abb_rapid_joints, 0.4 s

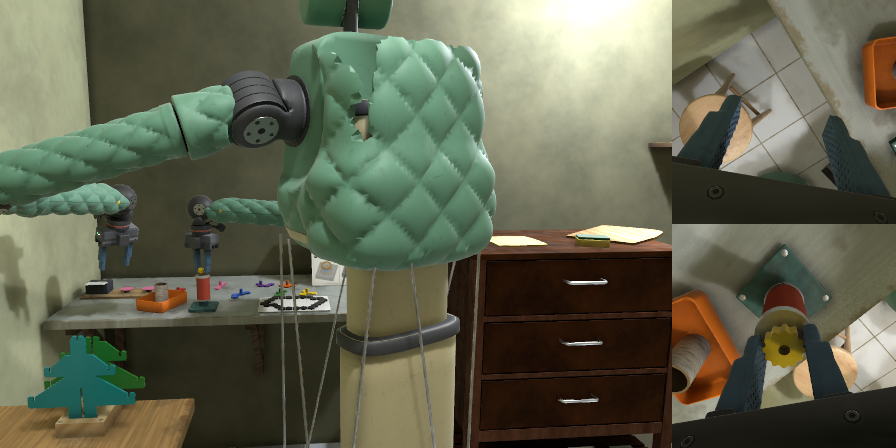R joints 54 10 -72 85 -127 96 127, 741 151 140, 0 0 -100, -86 -51 0, 30. L joints 45 68 -62 115 -126 75 64, 695 439 202, 28 8 -96, 30 -95 0, 66. Torso joints 882. Base. Camera -979 719 553, 83 -54 -15, -54 -84 0
T_ROB_R: MoveAbsJ [54.1,10.1,-72.0,85.4,-126.7,95.7,126.7], vmax, fine, tool0;
T_ROB_R: g_MoveTo 30.0;
T_ROB_L: MoveAbsJ [44.6,68.3,-61.9,114.9,-126.3,75.0,64.2], vmax, fine, tool0;
T_ROB_L: g_MoveTo 65.6;
Set_torso [882.1];
Set_base [0.0,0.0,0.0];

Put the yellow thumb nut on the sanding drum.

T_ROB_R: MoveAbsJ [54.2,10.1,-72.1,85.4,-126.6,95.8,126.2], vmax, fine, tool0;
T_ROB_R: g_MoveTo 46.5;
